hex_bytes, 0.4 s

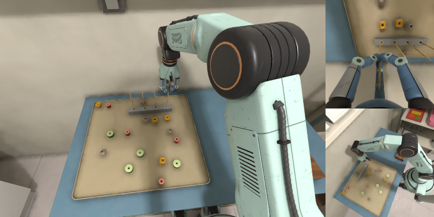R 28 497 507, 0 100 0, -91 0 41, 0, tips 0 -6 146, 6 3 146, -8 4 146. Base. Camera 1469, 0 79 62, 100 0 0

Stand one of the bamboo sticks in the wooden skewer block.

84140C76780380F81CFFF80080080080480F80B800800800800800800
